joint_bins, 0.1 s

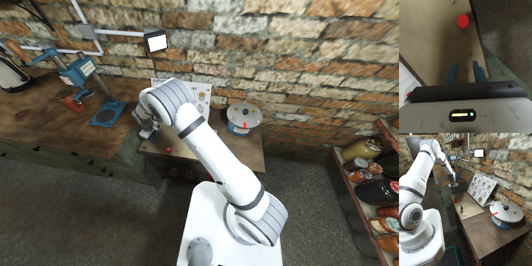R joints -59 51 85 0 44 -17, 376 530 91, 0 -1 -100, -97 23 0, 34. Torso joints 478. Camera -5 165 789, 57 12 -82, 21 -98 0

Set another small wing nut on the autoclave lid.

122 136 115 129 133 126 78 128
